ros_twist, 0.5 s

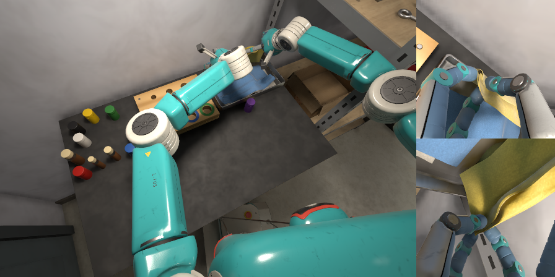R 758 -77 104, 67 3 -74, 71 24 66, 0, tips 0 -7 120, 101 0 103, 0 6 119, -22 0 123. L 692 121 102, 72 11 -68, 65 22 72, 0, tips 0 7 120, 21 0 123, 0 -6 119, -98 0 106. Base. Camera 157 236 642, 40 -8 -91, -12 -99 4

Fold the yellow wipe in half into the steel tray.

right_twist: {linear: {x: -0.010, y: -0.005, z: -0.023}, angular: {x: -0.03, y: 0.08, z: 0.00}}
right_gripper: {position: 0.000}
right_thumb: {thumb_x: 0.000, thumb_y: 0.000, thumb_z: 0.000}
right_index: {index_x: 0.000, index_y: 0.000, index_z: 0.000}
right_middle: {middle_x: 0.000, middle_y: 0.000, middle_z: 0.000}
right_ring: {ring_x: 0.000, ring_y: 0.000, ring_z: 0.000}
left_twist: {linear: {x: -0.011, y: -0.005, z: -0.021}, angular: {x: 0.01, y: 0.06, z: 0.04}}
left_gripper: {position: 0.000}
left_thumb: {thumb_x: 0.000, thumb_y: 0.000, thumb_z: 0.000}
left_index: {index_x: 0.000, index_y: 0.000, index_z: 0.000}
left_middle: {middle_x: 0.000, middle_y: 0.000, middle_z: 0.000}
left_ring: {ring_x: 0.000, ring_y: 0.000, ring_z: 0.000}
cmd_vel: {linear: {x: 0.000, y: 0.000}, angular: {z: 0.000}}
